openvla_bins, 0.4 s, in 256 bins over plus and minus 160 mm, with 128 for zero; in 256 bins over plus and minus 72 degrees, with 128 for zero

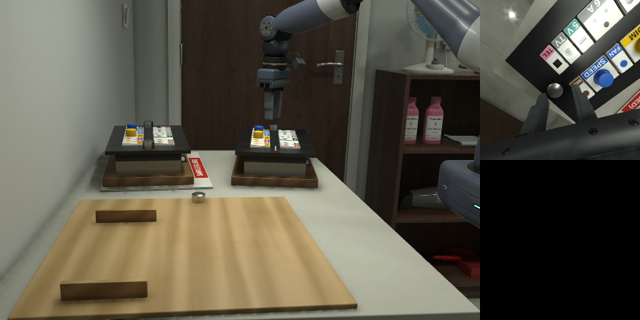R 88 -123 1329, -3 97 22, -49 18 -85, 37. Base. Camera 308, 2 -97 -23

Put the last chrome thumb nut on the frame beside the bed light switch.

105 132 68 130 75 116 85 128 128 128
